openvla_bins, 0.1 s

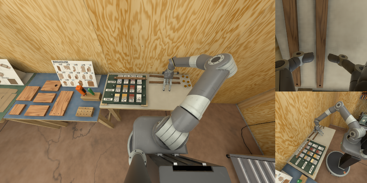R 315 -118 1044, 0 50 87, -6 86 -50, 33, tips 0 -30 158, 30 124 157, 0 27 160, -30 125 157. Base. Camera 879, 0 -50 -87

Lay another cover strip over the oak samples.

128 130 132 128 128 128 56 128 128 128 128 128 128 128 128 128 128 128 128 128 128 128
